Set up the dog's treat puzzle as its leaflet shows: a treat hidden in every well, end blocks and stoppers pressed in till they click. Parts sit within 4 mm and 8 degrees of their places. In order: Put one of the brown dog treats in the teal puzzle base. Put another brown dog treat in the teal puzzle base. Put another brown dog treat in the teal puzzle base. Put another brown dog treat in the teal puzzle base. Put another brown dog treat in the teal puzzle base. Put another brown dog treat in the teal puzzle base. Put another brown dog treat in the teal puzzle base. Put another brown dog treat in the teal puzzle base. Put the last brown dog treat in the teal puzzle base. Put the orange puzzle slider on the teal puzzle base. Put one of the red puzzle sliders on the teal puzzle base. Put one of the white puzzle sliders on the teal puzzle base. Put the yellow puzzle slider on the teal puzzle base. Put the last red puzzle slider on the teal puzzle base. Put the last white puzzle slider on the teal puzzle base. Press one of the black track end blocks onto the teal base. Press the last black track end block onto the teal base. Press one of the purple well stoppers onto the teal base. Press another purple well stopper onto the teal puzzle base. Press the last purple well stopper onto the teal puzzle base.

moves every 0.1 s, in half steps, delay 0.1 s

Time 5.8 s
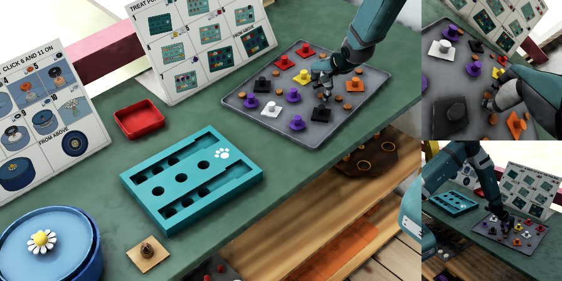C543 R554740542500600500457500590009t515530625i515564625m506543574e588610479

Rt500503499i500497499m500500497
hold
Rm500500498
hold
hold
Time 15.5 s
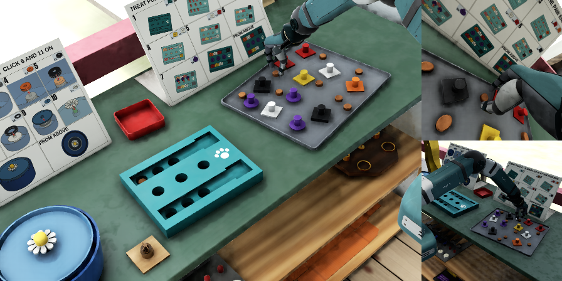C543 R525738572500600500450500587017t515524624i515569625m507544574e578632488

hold
hold
Rt501506500i500496500
hold
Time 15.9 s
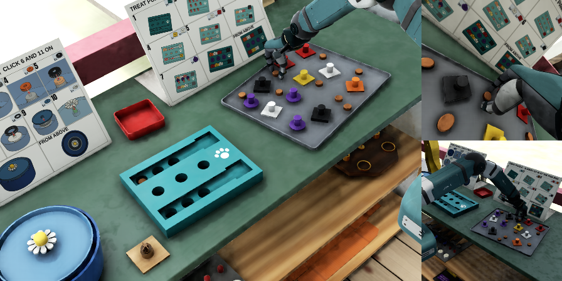C543 R525740572500600500450500587018t515523624i515569625m507544574e578633488

Rt500506500i499496500
Rt500505500i500495500
Rt500505500i500495500
Rt500503499i500497499m500500499
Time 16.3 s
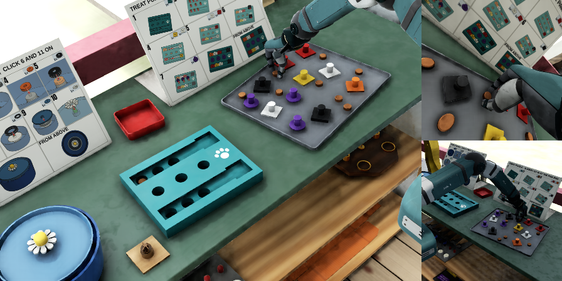C543 R525740571500600500450500587009t515530625i515563626m507544574e578633488

Rt500503499m500500498
Rt500505499i500497499m500500497
hold
hold
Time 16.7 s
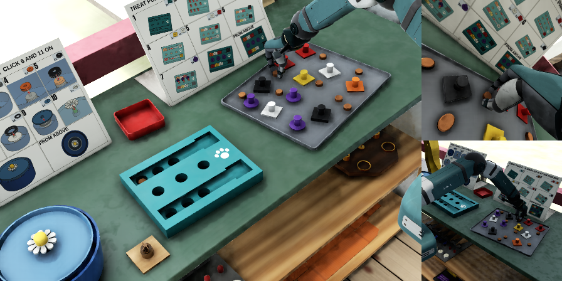C543 R525740571500600500450500587008t515530625i515563625m507544572e578633488

hold
R498474500
R494448494500498500500
R484436467500494500500
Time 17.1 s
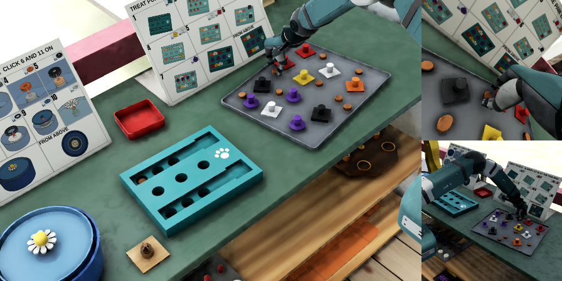C543 R525736571500600500450500586007t515531625i515563625m507544571e578631488

R470438442500490500500
R458460421500488500500
R448484408498486500500
R445496404498484500500
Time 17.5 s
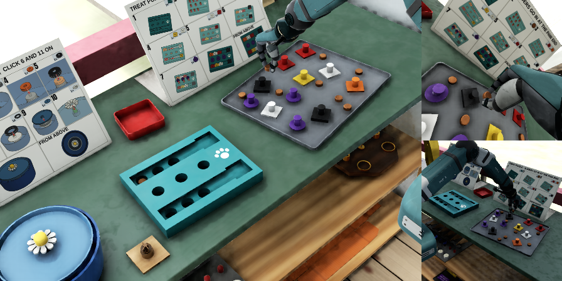C543 R518725557500600501443499582007t515531625i515563625m507544571e577619480

R445500404498482500500
R445500402500482500500
R445500402500482500500
R445500400498480500500
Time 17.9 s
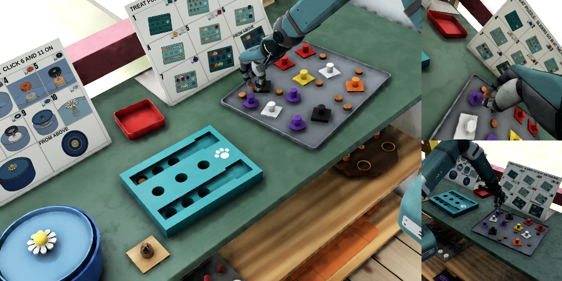C543 R506725536500600501433499574007t515531625i515563625m507544571e572613471

R443500400498480500500
R443500402498480500500
R445500402500480500500
R445500400500480500500
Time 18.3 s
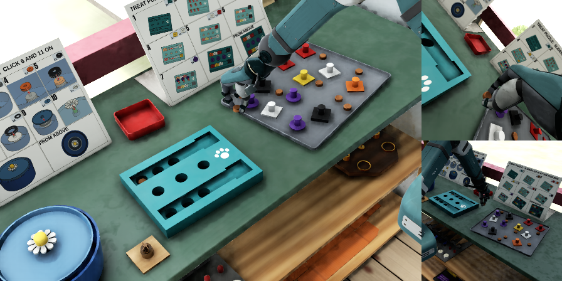C543 R493725513500600501421500561007t515531625i515563625m507544571e566609460

R445500400498480500500
R445500400498480500500
R445500400500480500500
R445498400500480500500
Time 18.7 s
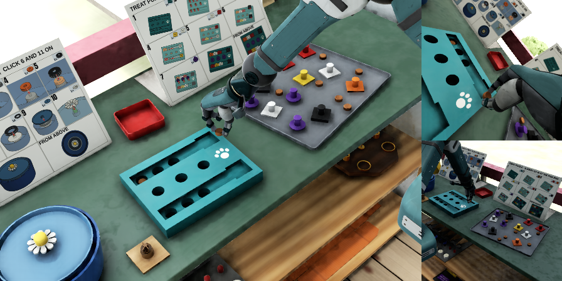C543 R482725491500600501412500548007t515531625i515563625m507544571e561608451

R445500400500480500500
R445500400500480500500
R445500400500480500500
R445500398500480500500
